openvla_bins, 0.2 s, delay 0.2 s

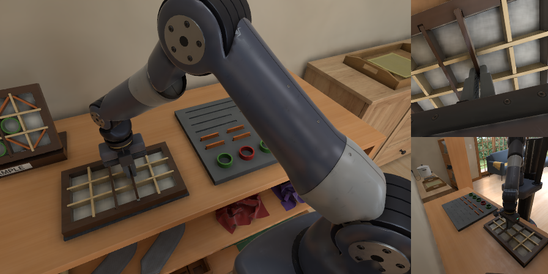R -218 104 703, 0 73 68, 91 -28 30, 6. Base. Camera 605, 0 -73 -68

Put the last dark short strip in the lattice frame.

128 130 130 128 128 128 0 128 128 128
